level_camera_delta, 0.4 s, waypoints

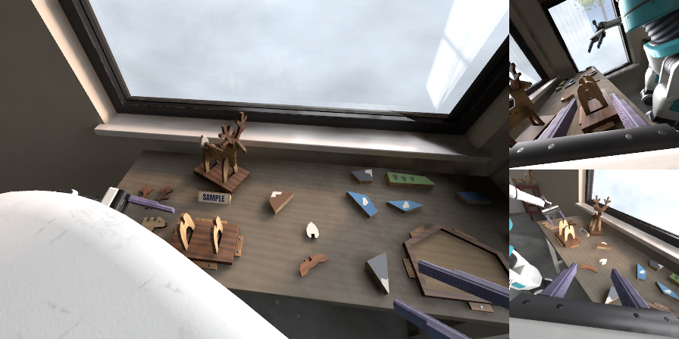R 267 390 104, -55 53 65, 76 0 64, 83. L -240 504 278, 97 18 -17, -21 26 -94, 83. Base. Head 35 46. Camera 589, 0 72 69, 100 0 0

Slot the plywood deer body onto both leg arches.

R500500500 L480481484563528509500 B500500500
